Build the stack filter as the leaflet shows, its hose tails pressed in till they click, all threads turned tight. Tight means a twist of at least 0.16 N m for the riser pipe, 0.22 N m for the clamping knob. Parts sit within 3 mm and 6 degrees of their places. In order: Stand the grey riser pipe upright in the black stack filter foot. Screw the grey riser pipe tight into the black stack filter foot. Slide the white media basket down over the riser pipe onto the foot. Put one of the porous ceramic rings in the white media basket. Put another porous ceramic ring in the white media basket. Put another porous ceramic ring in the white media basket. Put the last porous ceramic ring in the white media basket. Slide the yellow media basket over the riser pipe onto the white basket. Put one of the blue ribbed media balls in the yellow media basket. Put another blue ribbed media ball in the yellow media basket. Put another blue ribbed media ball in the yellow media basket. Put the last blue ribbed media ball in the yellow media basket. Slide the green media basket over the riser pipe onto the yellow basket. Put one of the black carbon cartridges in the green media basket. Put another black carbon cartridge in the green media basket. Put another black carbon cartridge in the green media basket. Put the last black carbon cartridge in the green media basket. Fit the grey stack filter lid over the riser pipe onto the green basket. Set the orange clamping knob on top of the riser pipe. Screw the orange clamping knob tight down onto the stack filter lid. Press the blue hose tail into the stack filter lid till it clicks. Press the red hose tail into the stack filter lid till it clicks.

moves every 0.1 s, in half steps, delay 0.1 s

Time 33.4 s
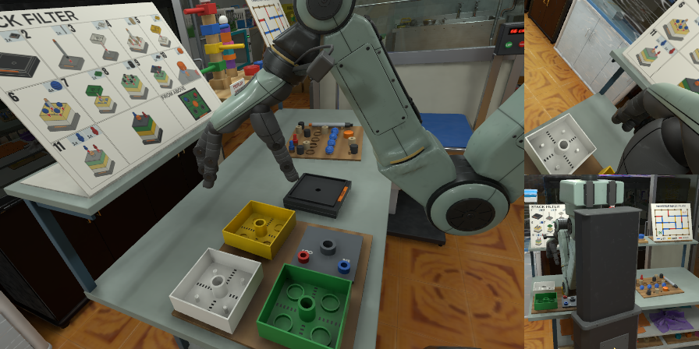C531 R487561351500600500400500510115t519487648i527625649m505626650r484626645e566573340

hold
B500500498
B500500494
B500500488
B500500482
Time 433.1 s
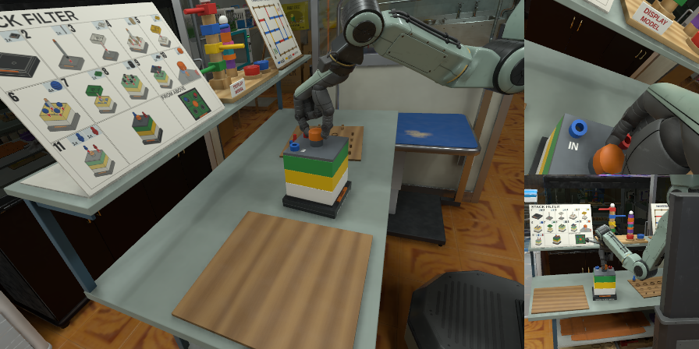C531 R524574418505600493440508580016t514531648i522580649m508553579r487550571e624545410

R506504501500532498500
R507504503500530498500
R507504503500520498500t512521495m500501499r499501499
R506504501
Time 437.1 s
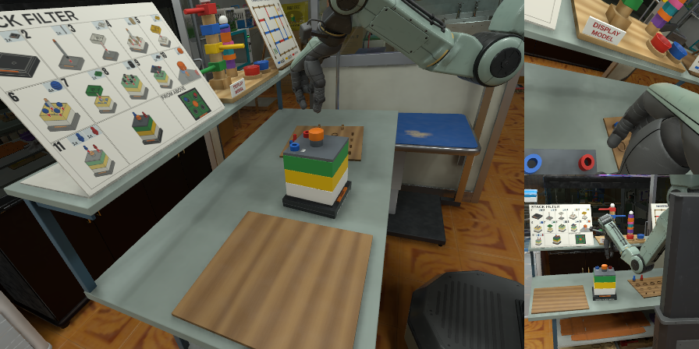C531 R523560433504600495451506587020t520529648i520584649m508552589r487548579e616541413

R487536597503476504500t499500500i499500500m500500501r500499500
R489538596503474504500t500503500i500497500
R487536597503474504500t500496501i500503501r500500501
R487536597503476504500i500501500
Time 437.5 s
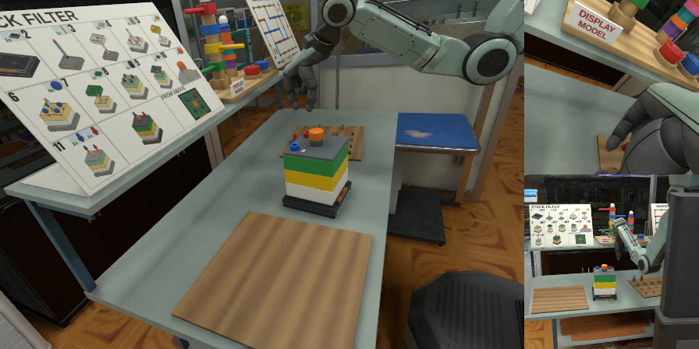C531 R520567454504600497435505576018t519530648i520582650m508552589r487548579e619543423

R487536597503476504500
R487536595503476505500
R487538595503476505500
R488548588503478504500
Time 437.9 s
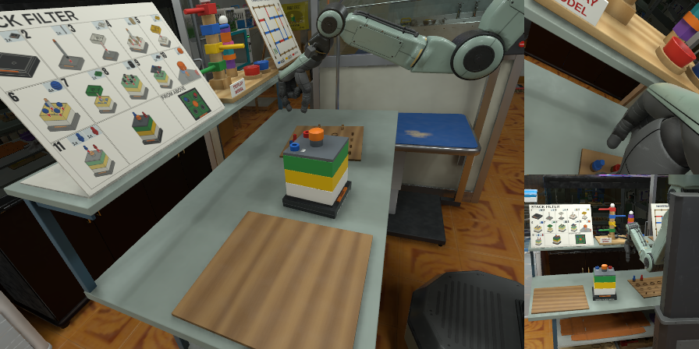C531 R518575475503600499422503562020t519528649i520583650m508552590r487548580e620542432

R490556580503480504500
R491566563501484504500
R493574546501488504500
R495574527503492504500
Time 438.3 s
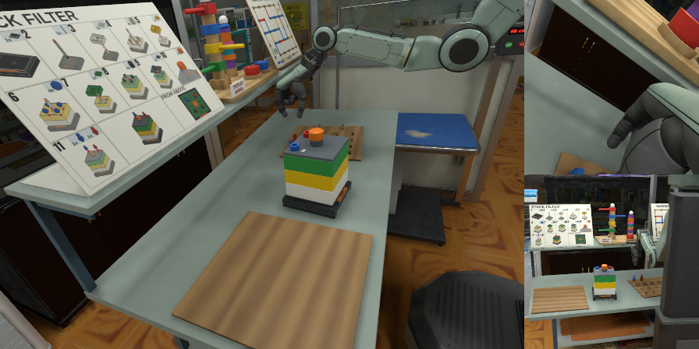C531 R515589494501600500413501548020t519528649i520583650m508552590r487548580e618538443

R499570513
R501552504
R500532500
R500514498
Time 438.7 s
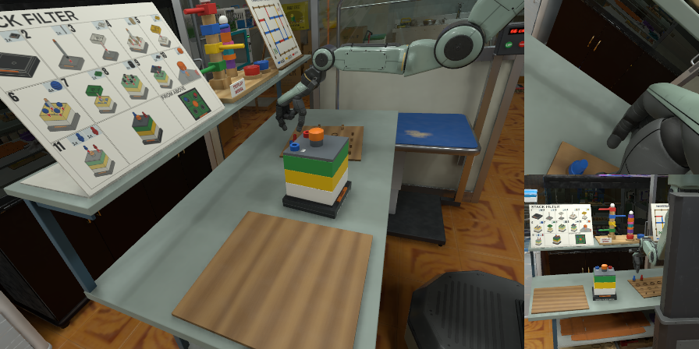C531 R515601497501600501411500546020t519528649i520583650m508552590r487548580e618537444

hold
hold
hold
hold
R496516493t500504500i500498500
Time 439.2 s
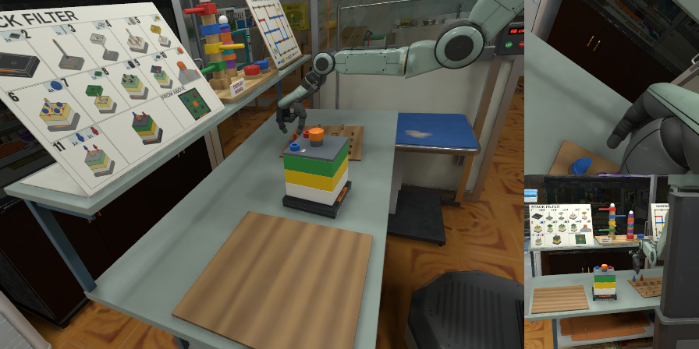C531 R515603497500600501411499546020t519528649i520583650m508552590r487548580e618537444

R491532486t500505500i500497500
R491538486i500497500
R494538491i500499500
R499534496t500505499i500495499m500500498r500500498
